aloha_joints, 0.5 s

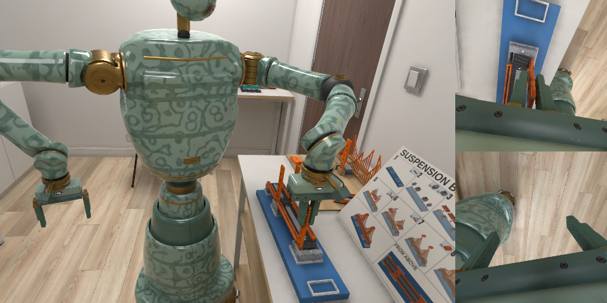R joints -6 101 -58 137 41 -47 85, 152 -398 790, 0 0 -100, 0 -100 0, 110. L joints 95 32 -98 84 118 -96 66, 542 173 927, 0 0 -100, -26 -96 0, 14. Torso joints 326. Base. Camera 965 -249 1376, -81 38 -44, 40 92 5
[1.650, 0.552, -1.717, 1.466, 2.053, -1.674, 1.159, 0.13, -0.098, 1.759, -1.013, 2.399, 0.721, -0.817, 1.485, 1.00, 0.326, 0.000, 0.000, 0.000]

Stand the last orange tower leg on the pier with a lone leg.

[1.819, 0.701, -1.703, 1.632, 2.238, -1.821, 1.219, 0.13, -0.098, 1.759, -1.013, 2.401, 0.721, -0.820, 1.487, 1.00, 0.326, 0.000, 0.000, 0.000]
